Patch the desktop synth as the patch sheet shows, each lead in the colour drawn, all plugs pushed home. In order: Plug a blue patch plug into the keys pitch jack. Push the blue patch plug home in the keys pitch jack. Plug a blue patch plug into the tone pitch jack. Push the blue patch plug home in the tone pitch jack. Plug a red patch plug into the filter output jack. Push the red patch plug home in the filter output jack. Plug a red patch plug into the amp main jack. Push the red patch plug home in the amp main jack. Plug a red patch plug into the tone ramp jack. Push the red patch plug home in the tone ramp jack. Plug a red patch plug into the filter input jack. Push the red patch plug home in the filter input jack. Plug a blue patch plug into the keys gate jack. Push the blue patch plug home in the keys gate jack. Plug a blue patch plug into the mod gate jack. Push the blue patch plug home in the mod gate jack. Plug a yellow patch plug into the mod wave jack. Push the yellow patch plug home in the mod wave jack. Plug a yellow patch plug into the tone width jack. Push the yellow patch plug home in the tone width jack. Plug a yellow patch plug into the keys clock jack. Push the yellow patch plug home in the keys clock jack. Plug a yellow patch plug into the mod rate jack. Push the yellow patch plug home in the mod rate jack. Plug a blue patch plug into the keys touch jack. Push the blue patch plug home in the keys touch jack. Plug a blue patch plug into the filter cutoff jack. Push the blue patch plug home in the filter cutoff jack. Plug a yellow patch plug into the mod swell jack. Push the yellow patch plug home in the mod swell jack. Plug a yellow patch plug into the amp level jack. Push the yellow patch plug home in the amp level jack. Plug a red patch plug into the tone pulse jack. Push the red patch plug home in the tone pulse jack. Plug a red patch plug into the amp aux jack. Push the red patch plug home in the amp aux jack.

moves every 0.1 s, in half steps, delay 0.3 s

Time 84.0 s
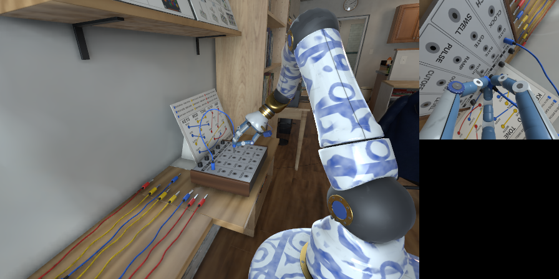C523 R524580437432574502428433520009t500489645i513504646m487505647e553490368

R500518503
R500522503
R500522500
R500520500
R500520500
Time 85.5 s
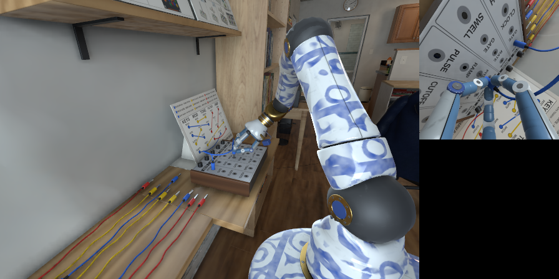C523 R524589437432574502428433520009t500489645i513505646m487506647e553493372

Rt500492501i504505500m496503499
Rt500493501i504505500m496503500
Ri504504500m496503500
Ri502502500m498502500
R497498500499500486500t500499500
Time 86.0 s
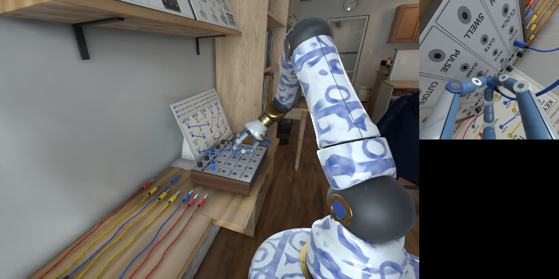C523 R524589437432574502428433520017t500483646i515508646m485508646e553493372

R493496501498500468500
R489496499500500454500
R487498500498500446500m500499500
R488496501498502443500
R487496503498502443500
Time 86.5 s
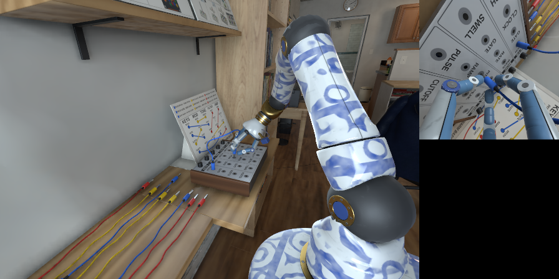C523 R524589437444583501419445521024t500480647i517510647m482510646e547491368

R488496501498500446500e422518482
R488498501499500453500t500502500i499499500m501500500e427524488
R493500501499500470500t500505500i496497500m504498500
R497500500500500487500t500505500
Rt500505500i496498500m504498500
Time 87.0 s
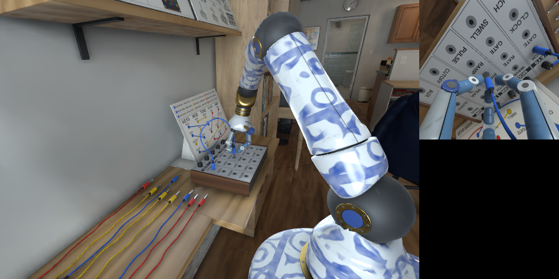C523 R522588438491600500403491521024t500480647i517510646m482510646e529493362

Rt500505500i496498500m504498500
Rt500505500i496498500m504498500
Rt500500499i496497500m504498500
Rt500505498i495497498m505497498
Rt500517491i480489487m519489487
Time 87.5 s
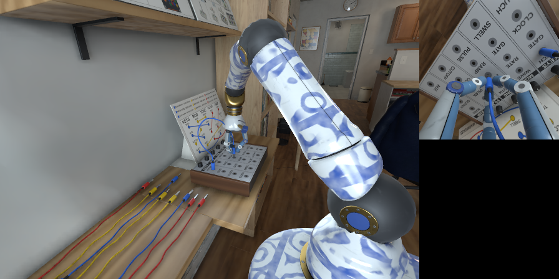C523 R522588438500600501402500521012t500487647i512507647m487507647e526494362

Rt500528482i469483473m531482473
Rt500531477i464479465m535480466
R500506500t500530478i465479466
R500512500m534480468
R500518500t500528480
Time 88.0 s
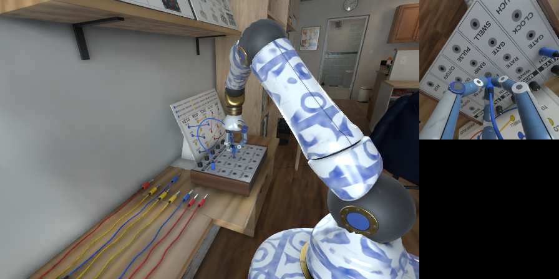C523 R522588438500600500402500521007t500489646i510506646m490506646e526494362

R500528500
R500532500
R500530500
R500534500
R498532501
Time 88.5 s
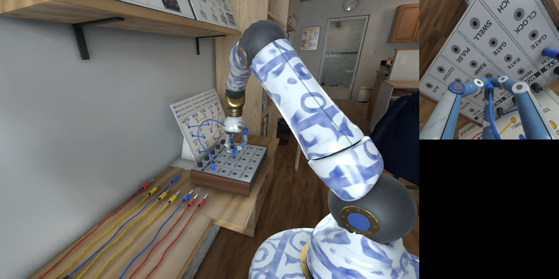C523 R522591438500600501402500521006t500489646i510506646m490506645e526495363

hold
R497520500
hold
hold
R498510501
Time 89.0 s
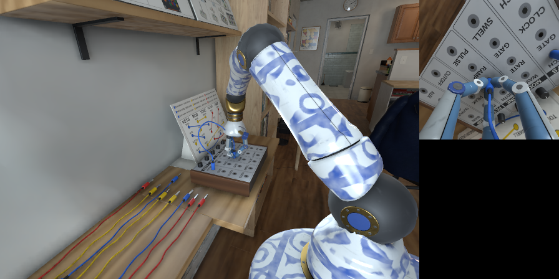C523 R522594438500600501402499522006t500489645i510506645m490505645e526496364

R500500500500500500500t500523485i473484478m527485478
R500500500t500508496i489494494m510494494
R500500500t500499500i499500500m500499500
Rt500499500i501500500m499500500
Rt500499500i501500500m499501500
Rt500499499i501501499m499501499
Rt500495500i504503500m496503500
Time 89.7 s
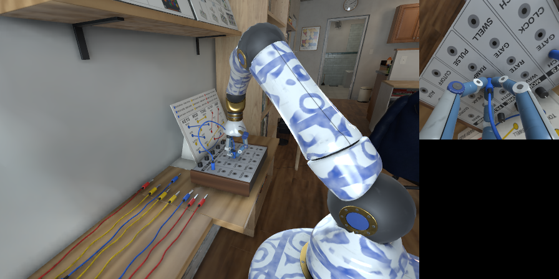C523 R522594438500600501402499521012t500486646i512507646m487506646e526496363

Rt500493500i506503500m495504500
Rm496503501
hold
Rm499501501
R501494502501500504500
R504488502502500509500
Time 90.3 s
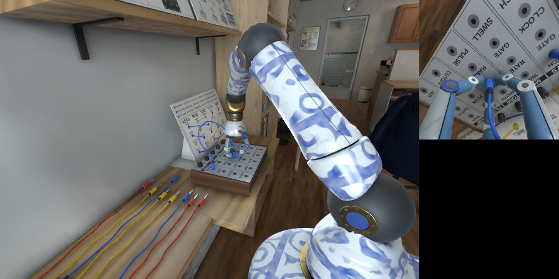C523 R522594438500600501402499521024t500479646i518510646m483510646e526496363

R507482499500500520500m499500500
R509478498500500533500
R513474500502500544500
R514472499504500553500
R517470499503500556500
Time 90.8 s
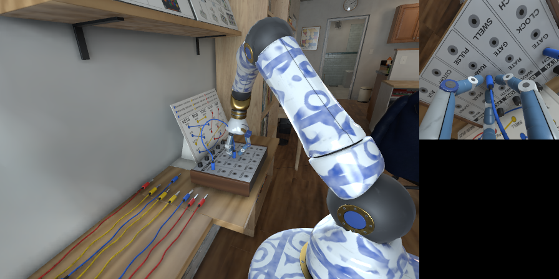C523 R523590438485599502404485522026t500479646i518510646m482511647e533492363

R523466500502498554500
R532450498502498544500
R542432495502500532500
R546412487499500518500
R548398480
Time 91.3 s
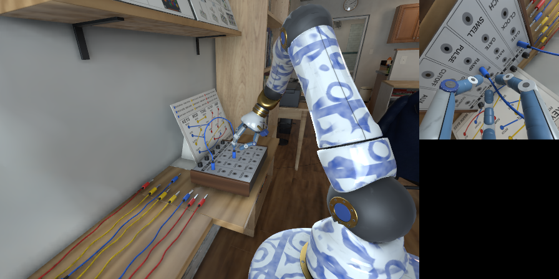C523 R527581438443582503420443521026t500479646i518510646m481510647e552488365

R543390474497498492500
R531392468494496479500
R511408459490496467500
R486432447487496457500
R457460432488496449500
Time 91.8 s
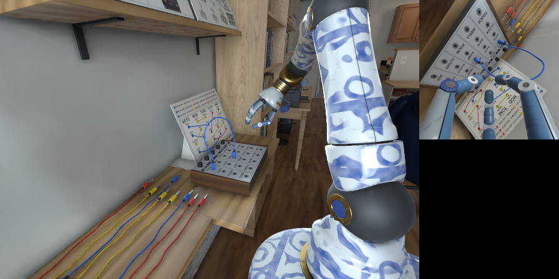C523 R539551431444583501419446521026t500479646i518510646m481511647e558480354

R431484419489496447500
R417496410495492448500
R413504408500484452500
R414512410507470457500
R415520414510456461500
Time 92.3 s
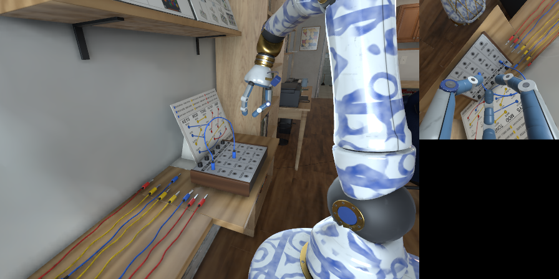C523 R525544410487599493403488519026t500479646i518510646m481511647e553474337

R421536422511446466500
R427554433512440470500
R433570441516438472500
R438580447520440474500
R441584450521442476500
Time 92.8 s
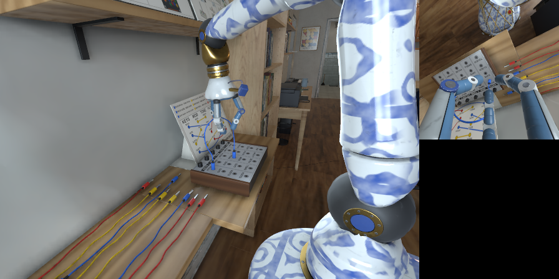C523 R507552391518598505404519479026t500479646i518510646m481511647e549473328

R445582452523446474500
R450582455525446473500e436518489
R455582462525450473500
R467584470525456473500
R481584482523462474500
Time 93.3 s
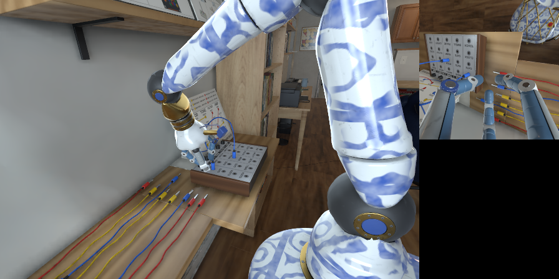C523 R491574378531587539436549441026t500479646i518510646m481511647e536476326

R490578490518472481500
R496566495511484489500
R502548499505492496500
R503528500502498499500
hold
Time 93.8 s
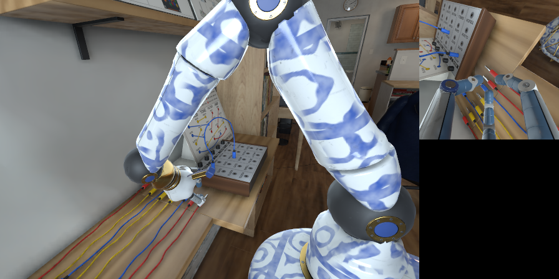C523 R486595374532571563468570437026t500479646i518510646m481511647e515486324

R501502502
hold
hold
R500500500
hold
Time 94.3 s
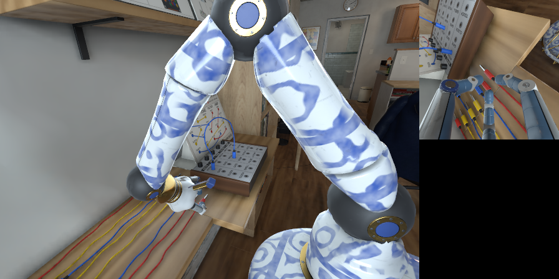C523 R486599374531570564469571437026t500479646i518510646m481511647e513488324

hold
R506506511
R513512523
R516518533
R516520533
R516522523
R514522512
R508520504
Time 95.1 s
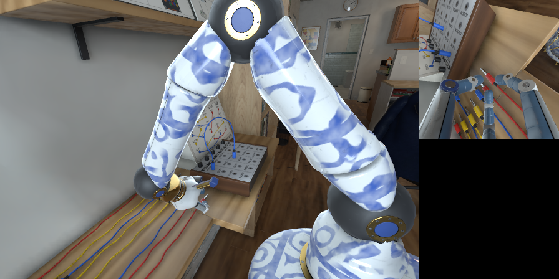C523 R489602380532570564469571437026t500479646i518510646m481511647e511489327

R507520499
R503518498
R502514499
R500510500i500502501
Rt500502501i499503502m502503501
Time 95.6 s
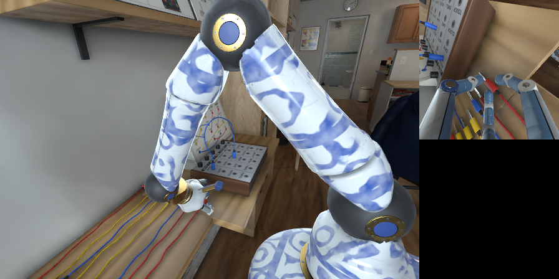C523 R492608382532570564469571437025t500479646i518510646m481509646e508492328

Rt500507500i494501501m507501501
Rt500502500i499504501m502504501
Rt500503498i495502499m506502499
Rt500503499i496502499m505502499
hold
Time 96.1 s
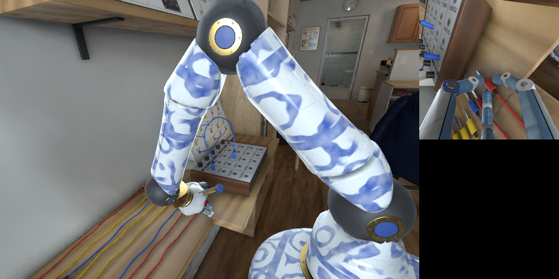C523 R492609381531571564469571437017t500483646i516505645m484504646e508492328

Ri497502500
hold
R501502502
R501500502
R501498502
R501498502
R500496500
R500486500
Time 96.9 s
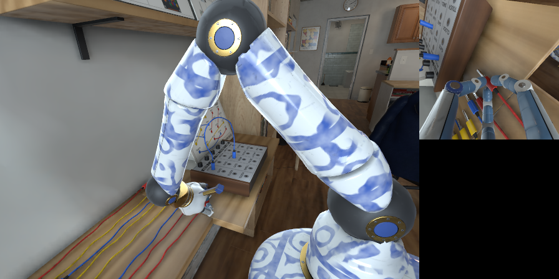C523 R492609382531571564469571437012t500486646i514505645m487505645e508492328

R500472500
R500458500
R500456500
R501470502
hold
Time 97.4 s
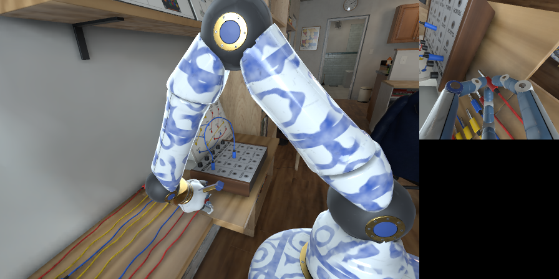C523 R492604382531571564469571437013t500486645i514506645m487506646e512489327

R500498500
hold
hold
R500494500
R500484500498502501500
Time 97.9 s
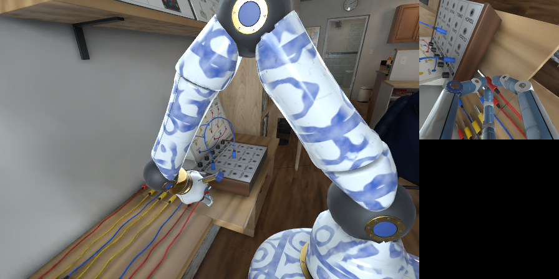C523 R492599382531571564469571437013t500486645i514506645m487506646e515487327

R501468502497510502500
R504454502495518507500
R512444506492530509500
R526438510490542510500
R542438515491552512500
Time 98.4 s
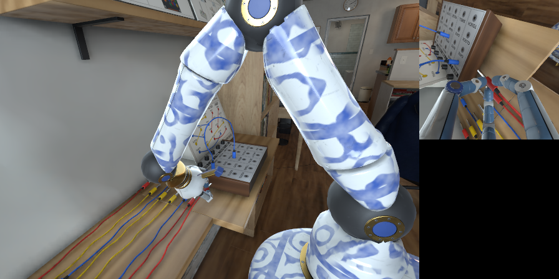C523 R493591382535574558460568438013t500486645i514506645m487506646e520484327

R558442518494558512500
R563448522497558515500
R562454527498556520500
R557464537497552528500
R550476545494548535500
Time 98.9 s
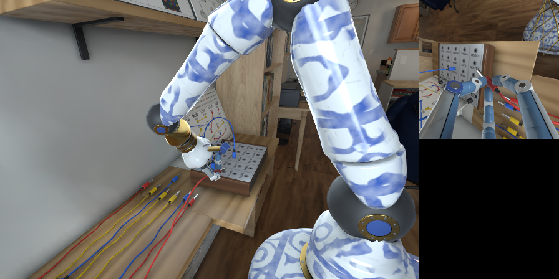C523 R504577385546581535429558460013t500486645i514506645m487506646e532478329

R544486557492548542500
R539494563493546546500
R536498566494540548500
R536498566494534548500
R537498567494524551500
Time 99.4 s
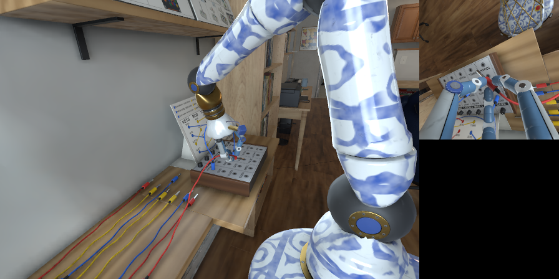C523 R518572399522597510402522501013t500486645i514506645m487507646e544475332

R539500569496514554500
R540500570500504556500
R540500568503500556500
R538500564508498555500
R537502563510498555500
